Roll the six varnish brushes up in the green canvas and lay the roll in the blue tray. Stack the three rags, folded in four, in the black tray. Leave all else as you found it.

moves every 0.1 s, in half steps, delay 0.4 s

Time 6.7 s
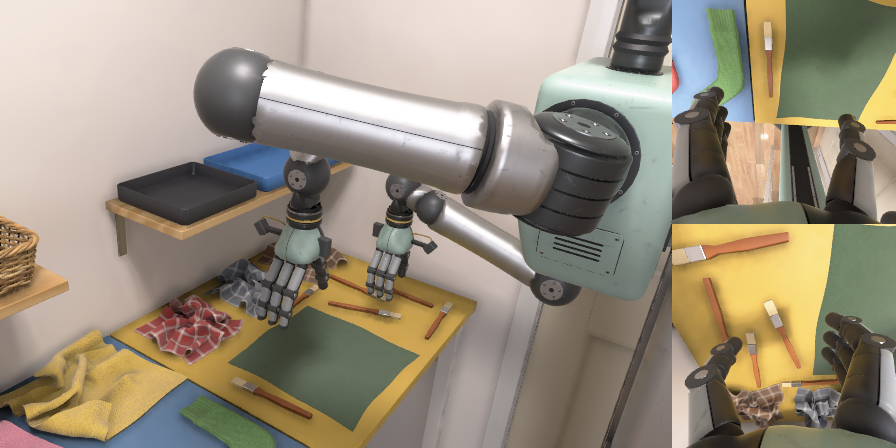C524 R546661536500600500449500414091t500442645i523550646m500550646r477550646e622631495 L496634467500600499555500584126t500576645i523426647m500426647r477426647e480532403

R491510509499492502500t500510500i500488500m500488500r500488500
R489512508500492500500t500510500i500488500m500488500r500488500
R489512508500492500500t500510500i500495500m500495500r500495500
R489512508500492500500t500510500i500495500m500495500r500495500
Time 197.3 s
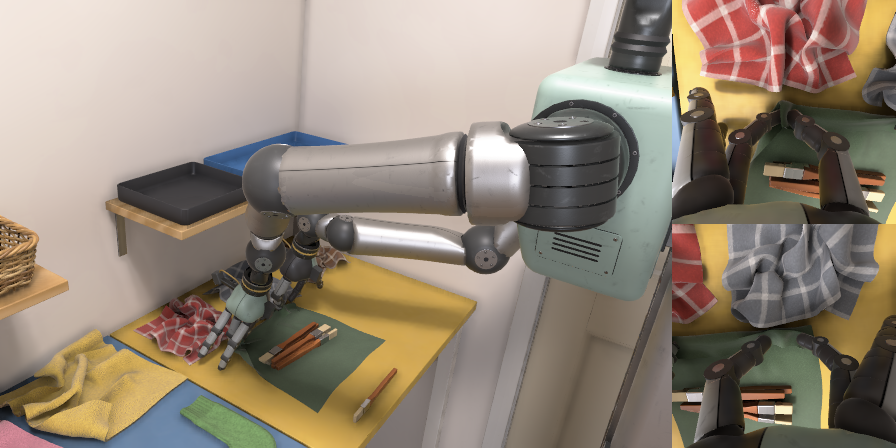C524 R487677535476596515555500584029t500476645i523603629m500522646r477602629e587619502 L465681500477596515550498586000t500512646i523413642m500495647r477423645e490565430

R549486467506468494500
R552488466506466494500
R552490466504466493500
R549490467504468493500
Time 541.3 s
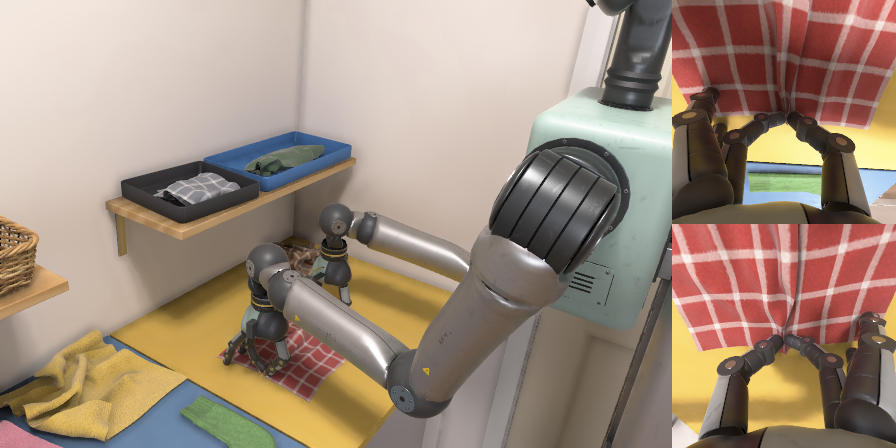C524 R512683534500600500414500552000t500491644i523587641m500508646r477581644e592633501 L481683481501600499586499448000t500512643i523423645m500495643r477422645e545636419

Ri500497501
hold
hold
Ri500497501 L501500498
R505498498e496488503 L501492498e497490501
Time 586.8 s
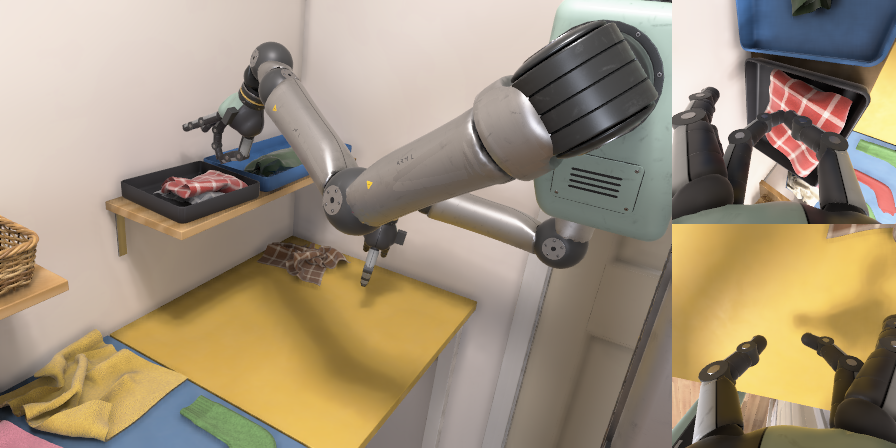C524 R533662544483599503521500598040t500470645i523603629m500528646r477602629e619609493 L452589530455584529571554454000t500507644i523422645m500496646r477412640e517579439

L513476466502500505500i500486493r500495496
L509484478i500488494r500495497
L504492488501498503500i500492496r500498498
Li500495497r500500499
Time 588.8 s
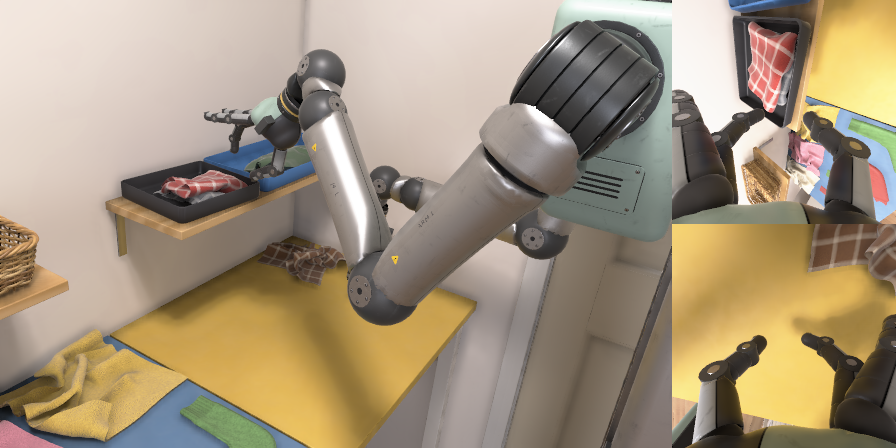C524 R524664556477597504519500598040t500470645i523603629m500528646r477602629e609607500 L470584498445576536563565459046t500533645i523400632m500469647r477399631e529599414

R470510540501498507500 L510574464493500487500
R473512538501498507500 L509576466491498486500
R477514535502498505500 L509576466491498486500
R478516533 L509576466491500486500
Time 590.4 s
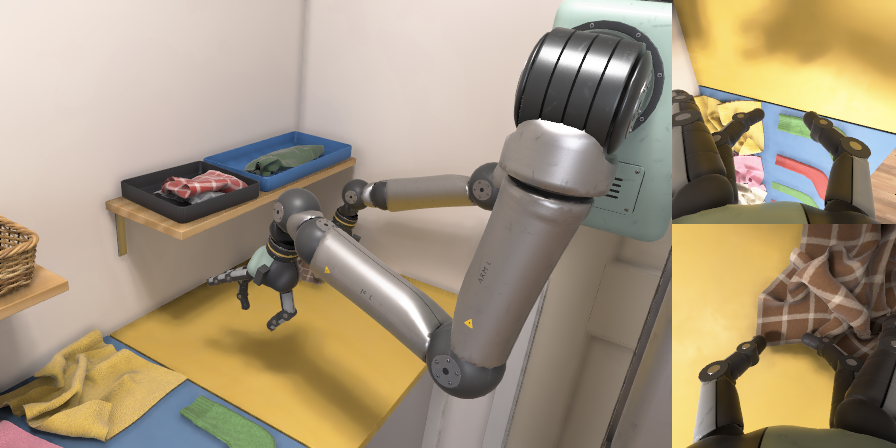C524 R506681580466594505516501599040t500470645i523603629m500528646r477602629e591594525 L479650473477596515582528450045t500532645i523400632m500469647r477397629e553609399

hold
Rm500500501
hold
hold
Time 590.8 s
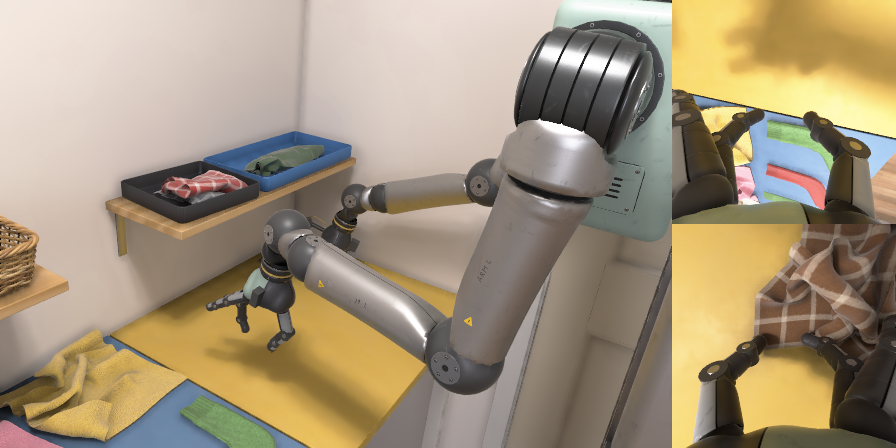C524 R506683580466594505516500599040t500470645i523603629m500528646r477602629e590593526 L479658472481597512583523450045t500532645i523400632m500469647r477397629e552609400

hold
Rm500501501
L500498500
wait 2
Rt500500501
Rm500502501
R503504495
R503504490m500502500
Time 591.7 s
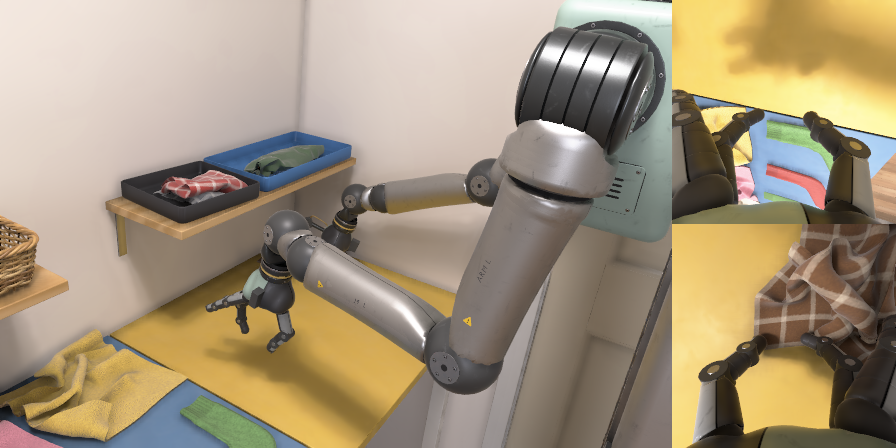C524 R506683580466594505516500599039t500471645i523603629m500527647r477602629e590593526 L479657472481597512583523450045t500532645i523400632m500469647r477397629e552609400

R504504484498502499500m500502500
R503504477499504497500t500499500
R506504472500506496500t500498500
R505504469498506495500
R504504466498504495500t500497500m500499500
R503504465498504495500m500498500
R504504462498506495500
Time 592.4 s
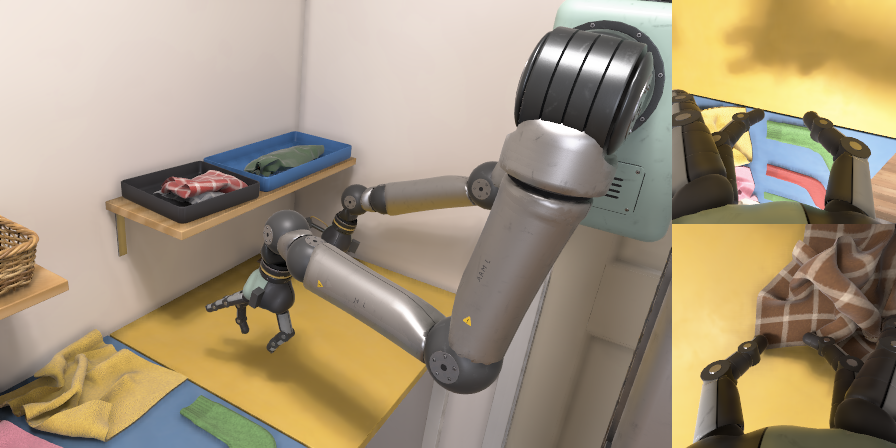C524 R506683578467594506518500598040t500472645i523603629m500530647r477602629e591595522 L479658472481597512583523450045t500532645i523400632m500469647r477397629e552609400

R505504457498508495500t500498500m500497500
R502504449497508496500
R502504445497508496500
R501504442497508494500m500497500
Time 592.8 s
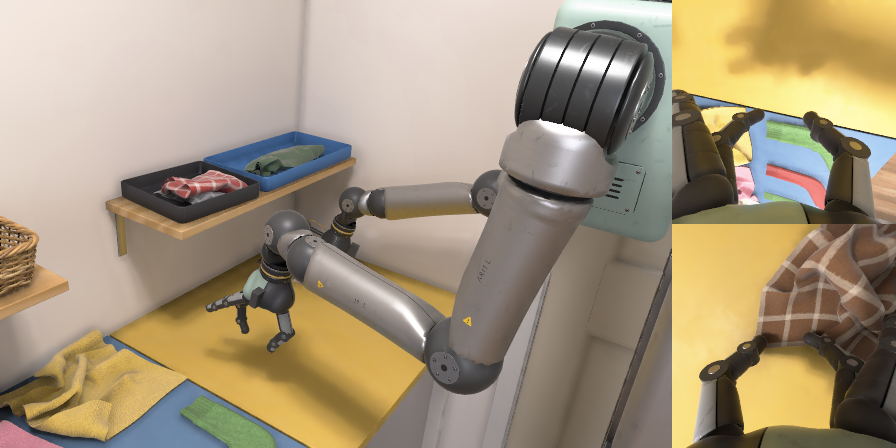C524 R506683572471595507522500598042t500470645i523603629m500530647r477602629e593597518 L479657472481597512583523450045t500532645i523400632m500469647r477397629e552609400

R500504441497510494500t500501500
R499504443497510496500t500505499i500498502m500492498r500498502
R503504443496508495500t500509498i500494505m500487497r500494505
R501504442497508494500t500509498m500487497
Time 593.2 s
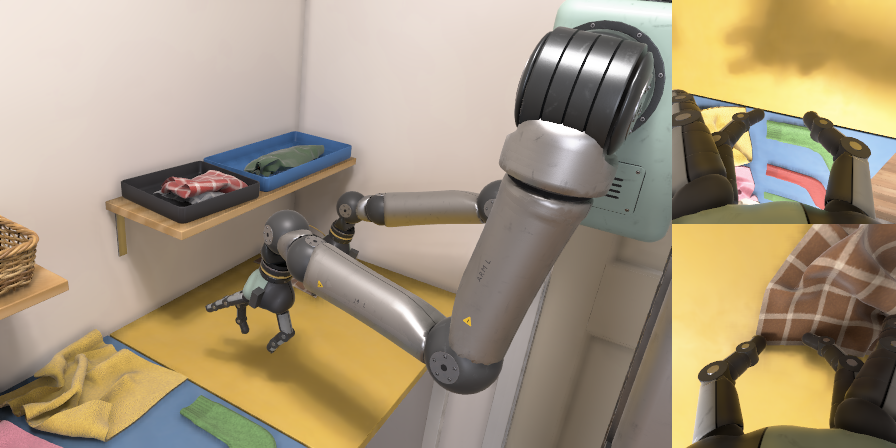C524 R506683563473596508527500596042t500470645i523603629m500529647r477602629e595600512 L479657472481597512583523450045t500532645i523400632m500469647r477397629e552609400

R500502444498510495500t500505500i500494505m500493499r500494505
R500502445497510496500i500494505m500498501r500494505
R500500444497508496500i500493505m500501501r500493505
R500500444498508495500m500502501r500495503
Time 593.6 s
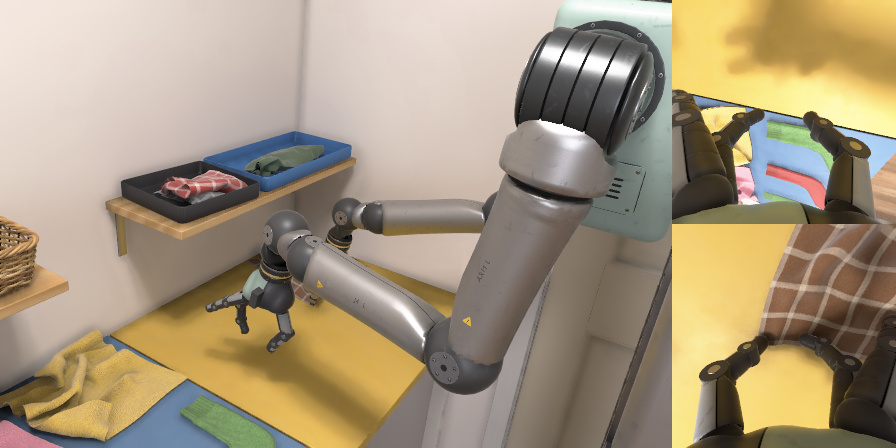C524 R506683552477597508533501594031t500474644i523601630m500523645r477601631e596602506 L479658472481597512583523450045t500532645i523400632m500469647r477397629e552609400

R500502444498508495500t500499501i500498501r500499500
R500502444498510495500i500501499m500502501e499500488
R501502442497510494500t500498501i500504497r500504498
R500502444496508495500i500505497r500504497
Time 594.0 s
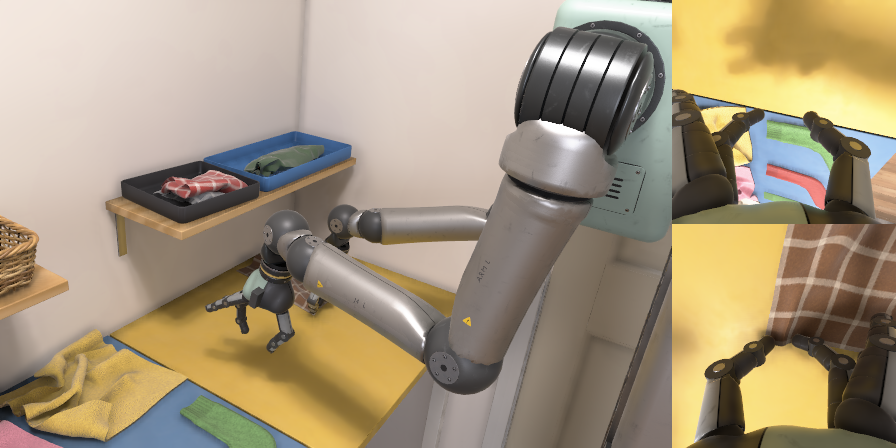C524 R506683539481598508541501591019t500480643i523592637m500517645r477592638e597603500 L479657472481597512583523450045t500532645i523400632m500469647r477397629e552609400

R500502444497508496500i500505497m500501501r500504497e498500490
R501502446498508495500t500498501i500504497r500504496e499500497
R501502451498508495500i500503497m500501501r500506495e496500498
R502502458497506496500i500503497e496498498
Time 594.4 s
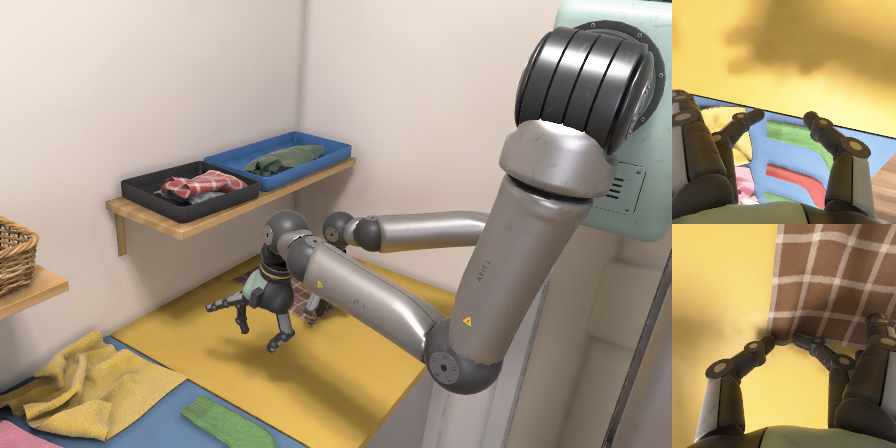C524 R505683527485599507547501588021t500480643i523593637m500518645r477594636e597603496 L479657472481597512583523450045t500532645i523400632m500469647r477397629e552609400

R503504470497504496500e496498500
R503504481r500505496e496498500
R503504490498502499500
hold
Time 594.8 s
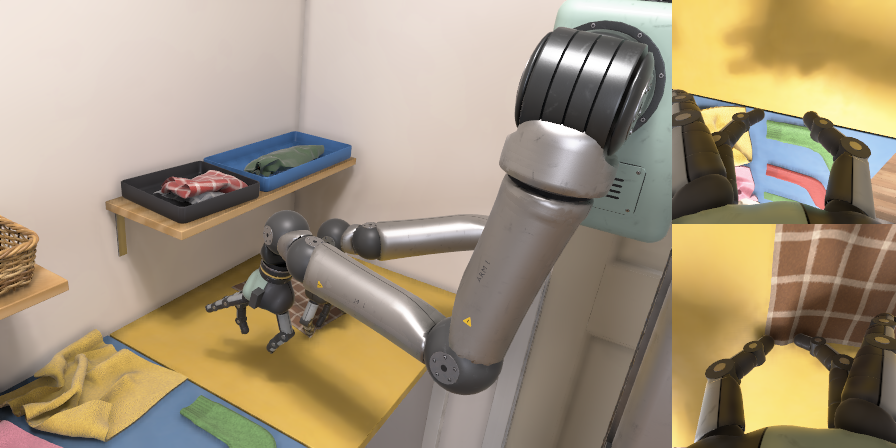C524 R505683517488599507552500585022t500479644i523596635m500519646r477595636e597604496 L479658472481597512583523450045t500532645i523400632m500469647r477397629e552609400

Ri500505496
hold
R505504496i500505496
R506504492
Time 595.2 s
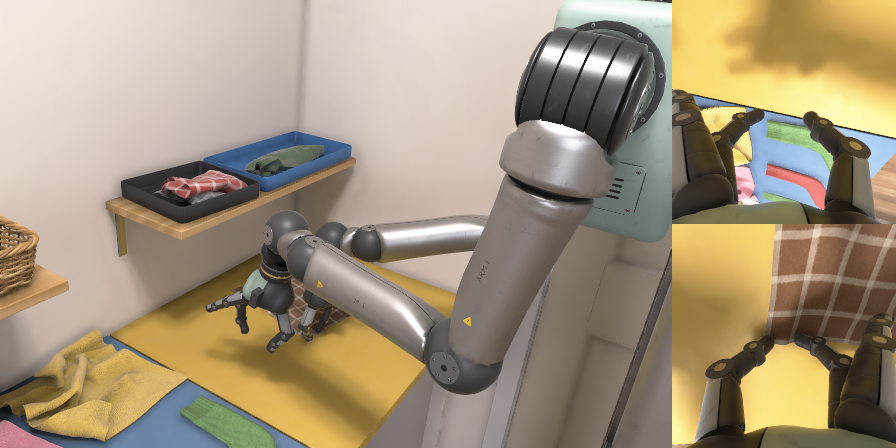C524 R505683514490599507554500584022t500480644i523596635m500520646r477600632e597603496 L479657472481597512583523450045t500532645i523400632m500469647r477397629e552609400

R507504486 L499498497
R511504479498500499500 L496498495498500499500
R516504470497500496500e508504498 L494498494499502497500
R519504465e513504498 L493498496
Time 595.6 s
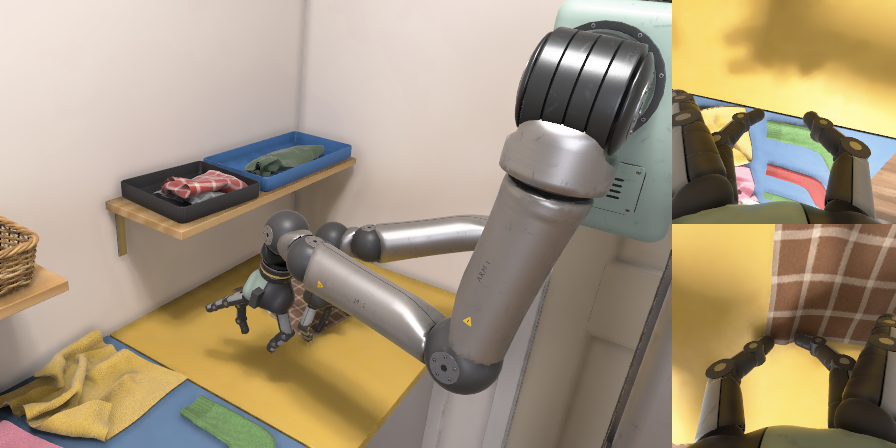C524 R505683514490599507554500584022t500480644i523600631m500520646r477601631e597603496 L479658472481597512583523450045t500532645i523400632m500469647r477397629e552609400

R522504462e515506492 L495500497498502499500
R525504457497498496500 L494500494
R527504453 L495498493498502499500
R527504453 L492498494499502497500
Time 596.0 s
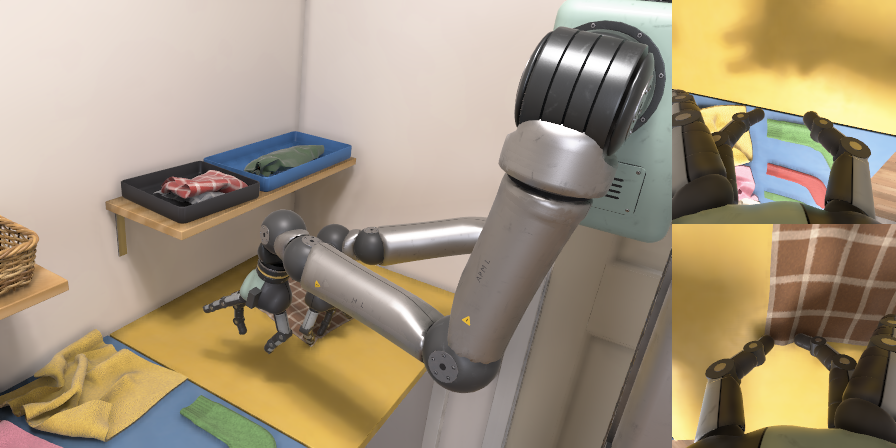C524 R507683509491599506554500584022t500479644i523601631m500519646r477601631e600604495 L477657471482598512583521449045t500532645i523400632m500469647r477397629e552608402

R528504451 L491498495
R527504453497500496500 L493498496498500499500
R526504455497498496500 L496498495496502498500
R525504457 L494498494
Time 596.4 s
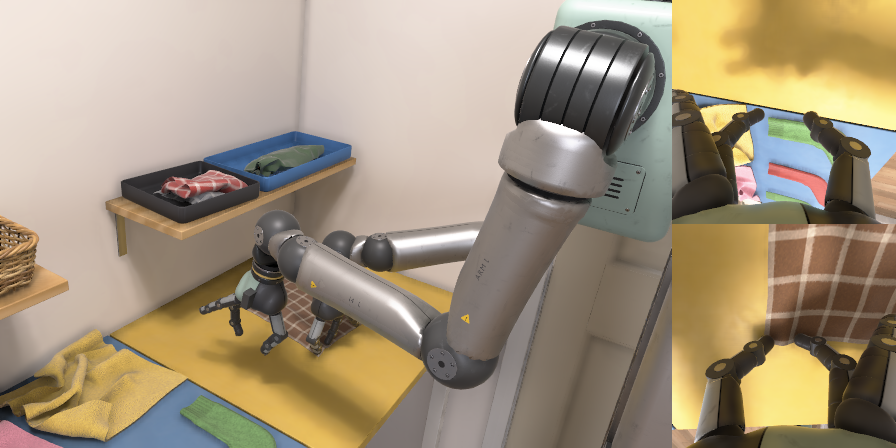C524 R511683500492600505553500585022t500479644i523601631m500519646r477601631e604606493 L476658470483598511583520447045t500532645i523400632m500469647r477397629e551608403

R521504464
R516504474 L498498499
R511504483
hold
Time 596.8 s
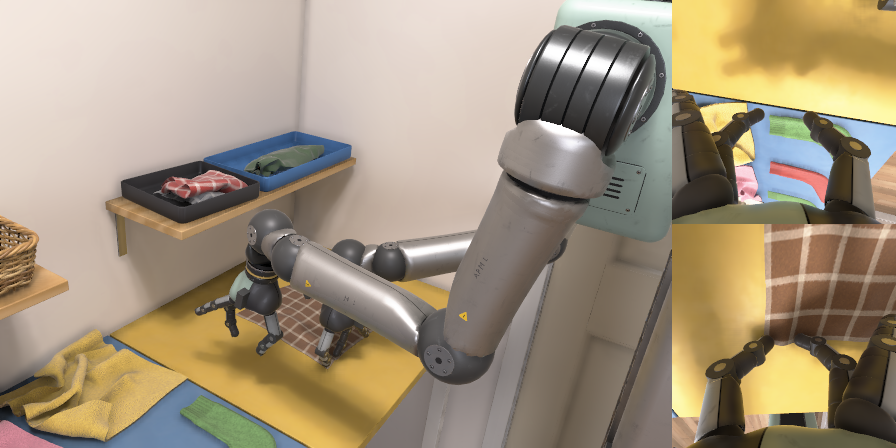C524 R516683491493600504552500585022t500479644i523601631m500519646r477601631e609607491 L474658469485598510583518446045t500532645i523400632m500469647r477397629e550608404

L501500498
hold
hold
hold
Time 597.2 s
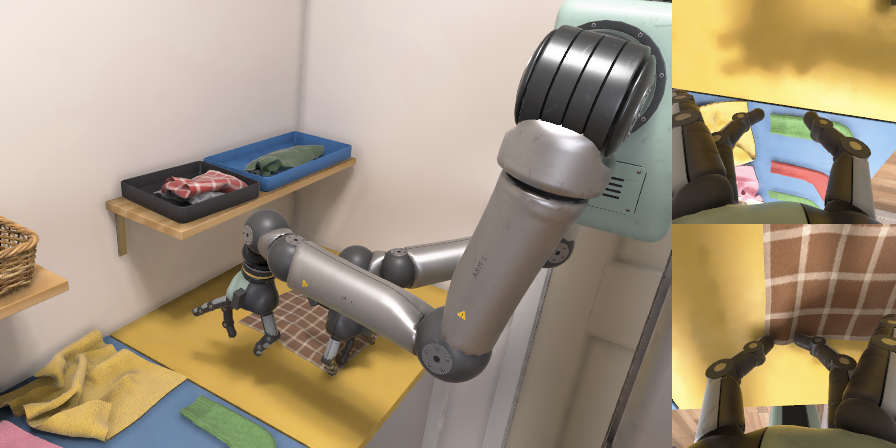C524 R518683486493600504552500585022t500479644i523601631m500519646r477601631e610607490 L473657469485598510583518446045t500532645i523400632m500469647r477397629e549608405

R505502498 L502498501
R505498498t500496501m500503501r500501499
R504490497t500492501i500501499m500508501 L503498504498500499500
R503482499498498499500t500490501m500510501r500502498 L504500505499502497500
R502478508498496499500m500509500 L503500504
R504480518501492498500i500502498m500505500r500503497 L503500504498500499500
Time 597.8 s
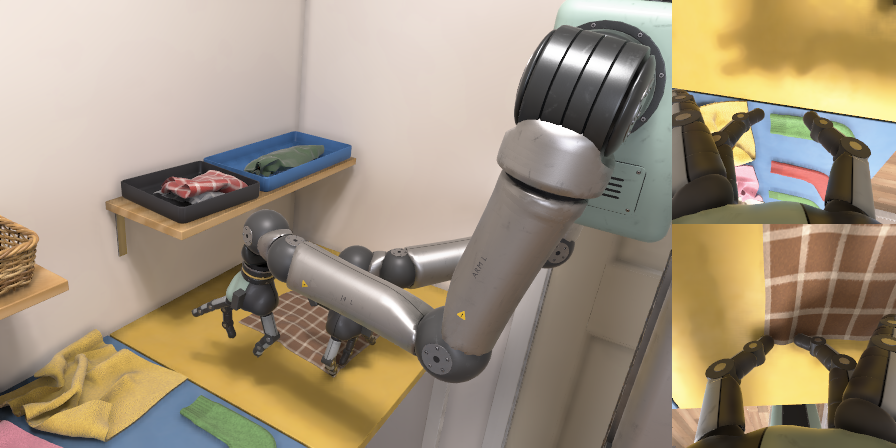C524 R518683486493600504552500585023t500479644i523601631m500519646r477601631e610608490 L473658469485598510583518446045t500532645i523400632m500469647r477397629e549608404

R505480532501484498500t500497500 L503500506
R509482548501478498500 L503500506498502499500
R512484558502472496500i500503497r500503497 L503500504
R515484562502468496500 L504500505
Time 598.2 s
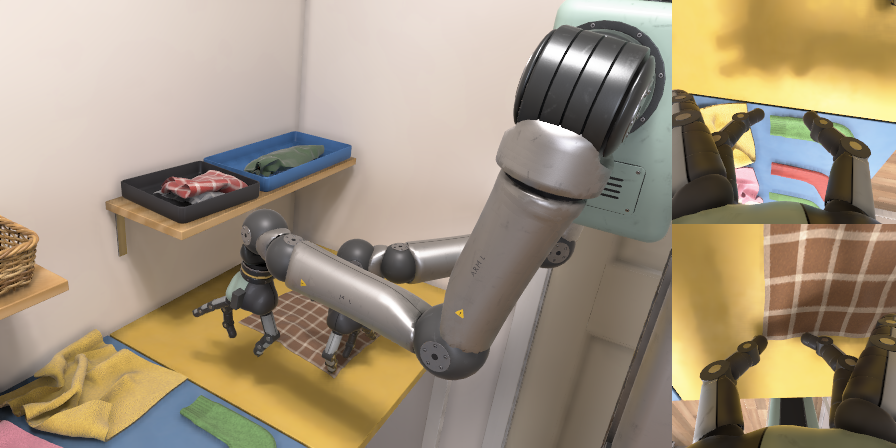C524 R519679488494600504549500587042t500470645i523601631m500529647r477601631e611608491 L473658470487599509582516446045t500532645i523400632m500469647r477397629e549607406

R513484566502468496500 L505502507499500497500
R513486561502468496500 L505504512
R514484564502468496500 L506506519497502496500
R514486564502468496500 L508508527497504496500
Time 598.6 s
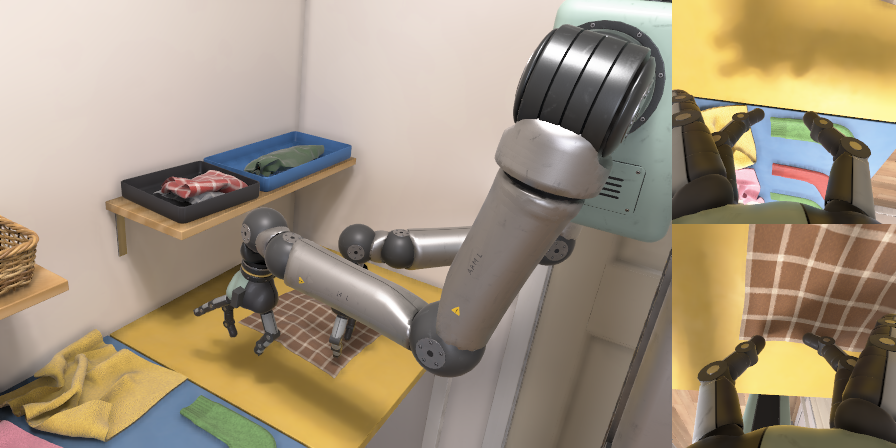C524 R521675500496600504530498595043t500468645i523601631m500530647r477600631e613608495 L473658471487599508582515445045t500532645i523400632m500469647r477397629e548607406

R512486563502468496500 L512510533496504495500
R511486560500470496500 L513512536496504495500
R510490558500468496500 L513512539497504494500
R510494553499468497500 L513512539497504494500
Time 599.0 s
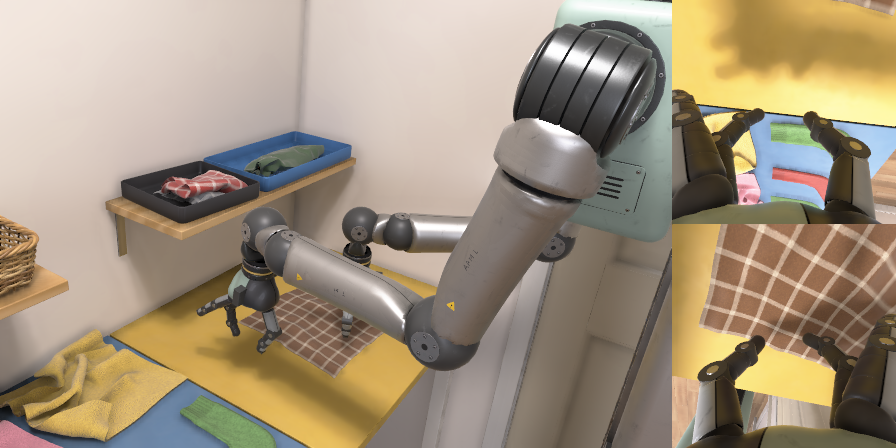C524 R523673514497600504506496600044t500468645i523601631m500530647r477600631e614608498 L475660475490599507582512443045t500532645i523400632m500469647r477397629e546606410

R510498550499468497500 L513512539497504496500
R507502547498468499500 L516512538497502496500
R505504546498468499500 L521514538497502496500
R506504544498468499500 L522514536499504497500
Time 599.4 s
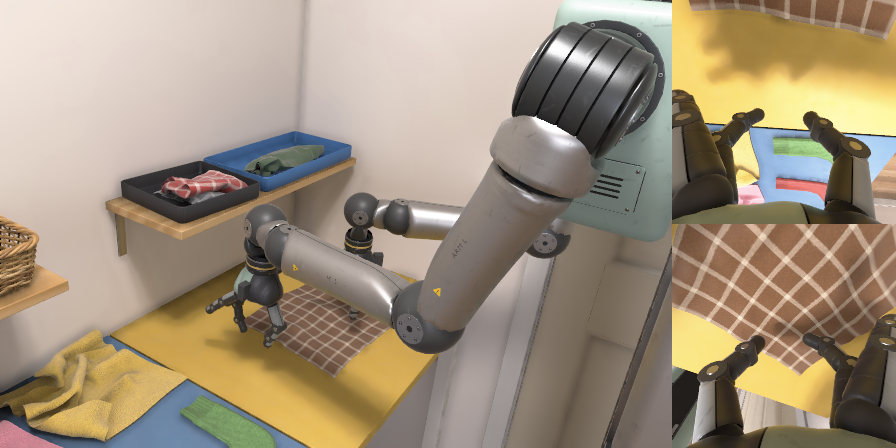C524 R525671527499600504481496598044t500468645i523601631m500530647r477600631e612608501 L477663484495600503580506441045t500532645i523400632m500469647r477397629e542603416

R505504546498468499500 L523514537499504497500
R505504546498468499500 L524516535499502497500
R506504544498468499500 L523516537498502499500
R505502546498470499500 L524516535498504499500
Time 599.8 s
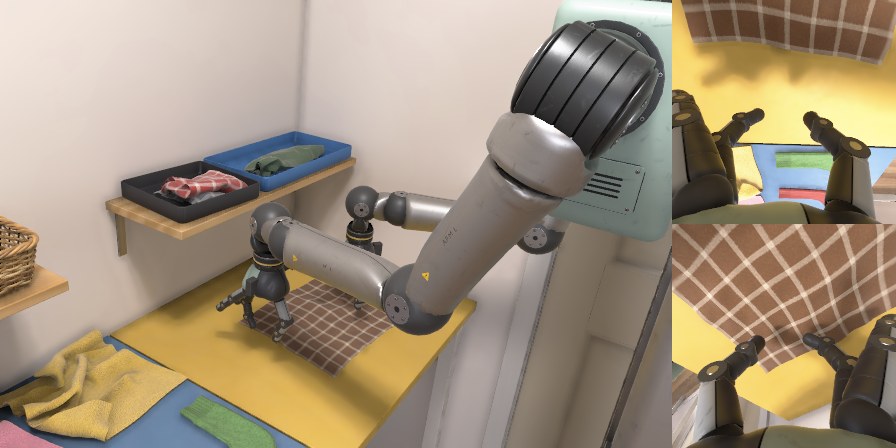C524 R526672537499600502458498591044t500468645i523601631m500530647r477600631e610607504 L481667492498600502579503439045t500532645i523400632m500469647r477397629e539601422

R506504544496470498500 L524514535499504497500
R504504540498472499500e478484538 L525514534
R505508530498478499500e485486537 L519516528500502500500
R505512521498484499500 L517518520500502500500
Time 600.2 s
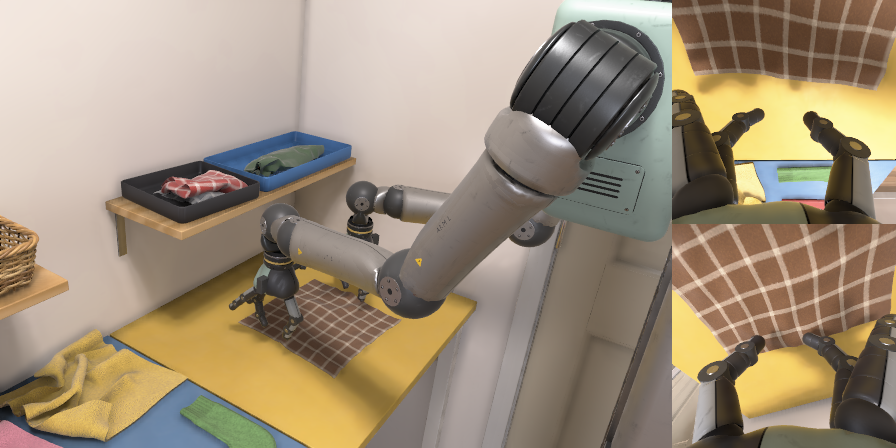C524 R527673548500600501437499578044t500468645i523601631m500530647r477600631e606605509 L486671501499600500578500437045t500532645i523400632m500469647r477397629e538598428

R502516510 L510518510
R501518503 L504520500
R501520498502500501500 L501520498
R501520498 L501520498
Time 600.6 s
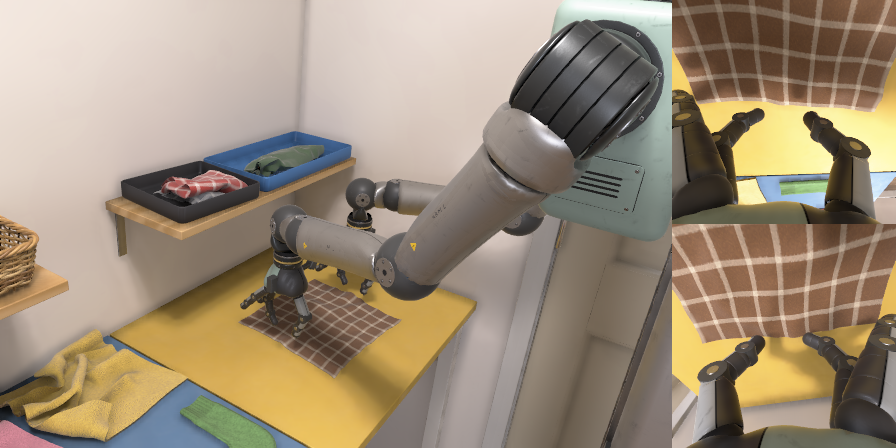C524 R527676555501600499424502565044t500468645i523601631m500530647r477600631e603602515 L490675507500600499577499436045t500532645i523400632m500469647r477397629e537595433

R503518499 L503520499
R503516499 L503518499
R501512498 L501512498
R501506498 L501506498
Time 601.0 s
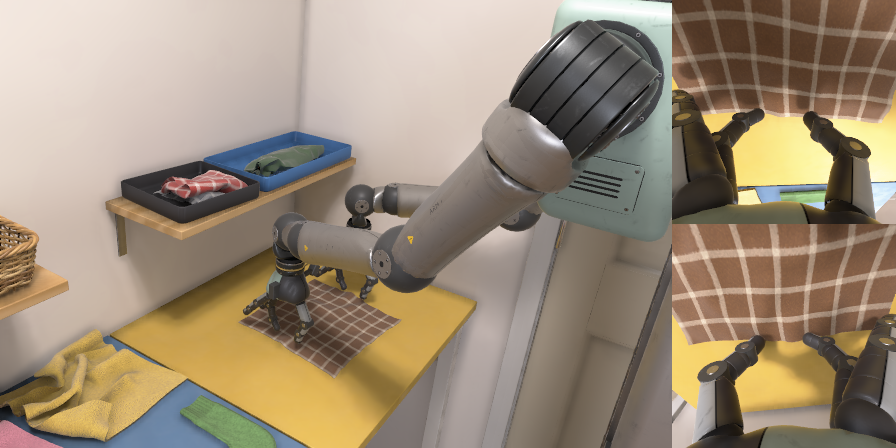C524 R527680556501600499424501565044t500468645i523601631m500530647r477600631e603602518 L490680508501600499577499436045t500532645i523400632m500469647r477397629e536593435

R502504496
hold
Rm500502501
hold
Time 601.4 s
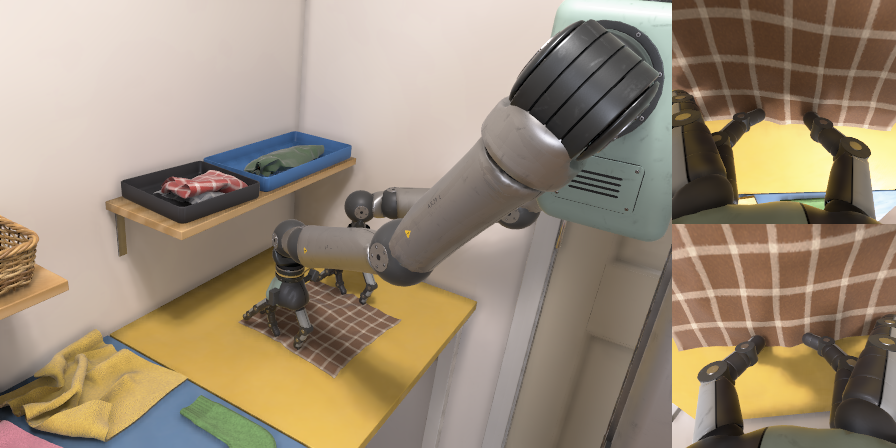C524 R527683556501600500424501565043t500468645i523601631m500529646r477600631e603601519 L490683508500600499577499436044t500532645i523400632m500471646r477397629e535592437

Rt500502500i500502498m500500501r500502498 Lt500498500i500497497m500501500
Rt500505500m500496501 Lt500494500m500505500
R502504496
Rt500505500m500495500
Rt500505500m500495500 L503504495t500494500m500505500
Rt500505500m500495500 Lt500494500
Rt500505500 Lm500504500
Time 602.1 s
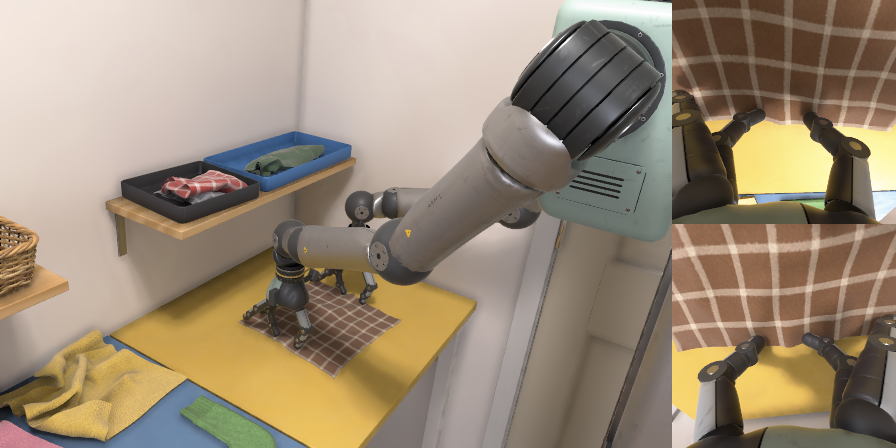C524 R527683556500600500424500565040t500470645i523600632m500528646r477600632e603601519 L490683508500600500577500436040t500530645i523401632m500472646r477397629e535592437

Rt500505500m500496501 Lt500495500m500504500
Rt500505500m500496501 Lt500495500m500504500
Rt500505500m500496501 L502504496t500495500m500504500
Rt500505500m500495500 Lt500495500m500504500
